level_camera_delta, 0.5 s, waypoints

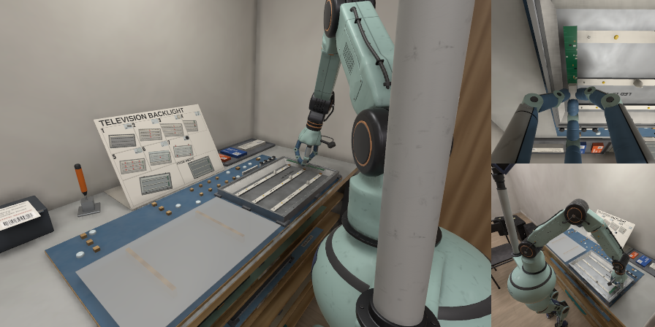R 244 386 989, -15 98 12, -93 -9 -37, 7, tips 0 -13 146, 12 6 146, -8 4 144. Base. Camera 440, 1 37 93, 100 -1 0

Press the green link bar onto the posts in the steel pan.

R501509499500504499493t501513494i487487490m505496497 B500500500
